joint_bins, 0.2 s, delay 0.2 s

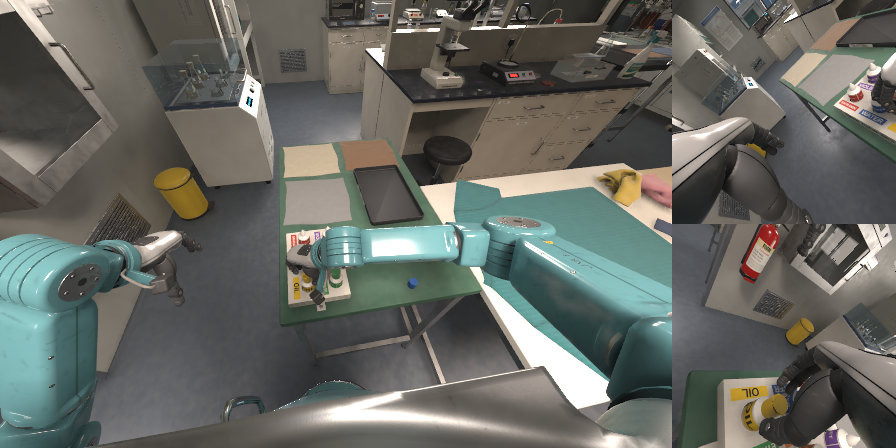R joints 61 23 -88 107 32 -60 45, 402 30 898, 0 0 -100, 69 73 0, 44, tips 15 17 124, 21 76 126, 4 76 125. L joints 13 26 -3 144 22 -110 24, 379 254 1020, 0 0 -100, -100 0 0, 96, tips 15 12 123, 21 -106 124, 4 -106 125. Torso joints 373. Base. Head -8 50. Camera 123 -11 1425, 64 -9 -77, -14 -99 0

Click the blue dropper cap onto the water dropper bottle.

131 143 132 143 135 126 125 116 128 128 128 128 128 128 128 128 128 128 128 128 128 128 128 128 255 128 128 128 128 128 128 128 128 128 128 128 128 128 128 128
